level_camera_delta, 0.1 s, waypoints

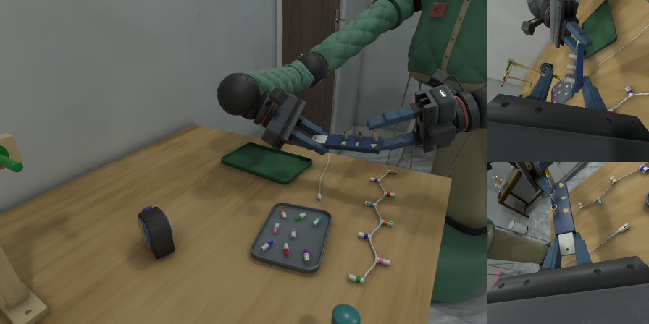R 154 268 588, 84 49 -22, -47 46 -75, 22. L 235 227 525, -94 31 16, 34 88 32, 51. Camera 1132, -3 46 89, 100 6 0

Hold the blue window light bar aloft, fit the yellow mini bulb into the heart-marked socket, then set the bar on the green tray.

R500499500500500500479 L500499499501500500499
